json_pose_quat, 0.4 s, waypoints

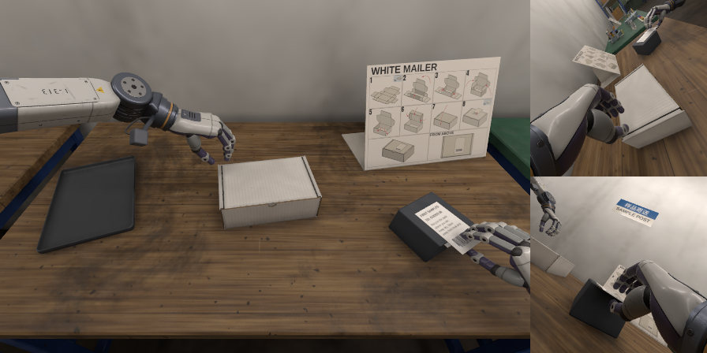R 404 -421 80, 78 42 -46, 40 24 89, 21, tips 15 30 124, 21 66 125, 4 66 125, -12 67 122, -28 69 109. L 597 112 147, 8 -23 -97, -19 95 -24, 22, tips 15 -28 125, 21 -65 126, 4 -65 125, -13 -66 121, -27 -68 110. Base. Head 0 45. Camera 132 0 547, 71 0 -71, 0 -100 0
{"right": {"position": [0.404, -0.421, 0.080], "rotation": [0.270, 0.431, 0.739, 0.441], "gripper": 0.021, "thumb": [0.015, 0.030, 0.124], "index": [0.021, 0.066, 0.125], "middle": [0.004, 0.066, 0.125], "ring": [-0.012, 0.067, 0.122], "little": [-0.028, 0.069, 0.109]}, "left": {"position": [0.597, 0.112, 0.147], "rotation": [0.027, -0.099, 0.988, -0.120], "gripper": 0.022, "thumb": [0.015, -0.028, 0.125], "index": [0.021, -0.065, 0.126], "middle": [0.004, -0.065, 0.125], "ring": [-0.013, -0.066, 0.121], "little": [-0.027, -0.068, 0.110]}, "base": [0.000, 0.000, 0.000], "head": [0.000, 0.785]}

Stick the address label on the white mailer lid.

{"right": {"position": [0.404, -0.421, 0.081], "rotation": [0.271, 0.431, 0.739, 0.441], "gripper": 0.014, "thumb": [0.015, 0.032, 0.124], "index": [0.021, 0.062, 0.125], "middle": [0.004, 0.061, 0.125], "ring": [-0.012, 0.062, 0.122], "little": [-0.028, 0.064, 0.109]}, "left": {"thumb": [0.016, -0.028, 0.124], "index": [0.021, -0.066, 0.125], "middle": [0.004, -0.066, 0.125], "little": [-0.027, -0.069, 0.110]}}
